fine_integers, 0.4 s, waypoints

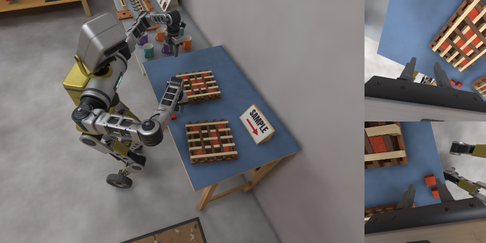R 389 10 76, 0 0 -100, -92 -40 0, 50. L 312 351 192, 0 0 -100, 72 -69 0, 44. Base. Camera 499 -661 983, -6 56 -83, 99 16 3
38916,1047,7587,26243,-17240,85,4996,31248,35058,19161,28884,12351,6,4396,0,0,0

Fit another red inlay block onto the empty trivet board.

37099,1970,6234,26424,-17001,17,4996,31260,35050,19161,28885,12352,9,4396,10,-5,-2
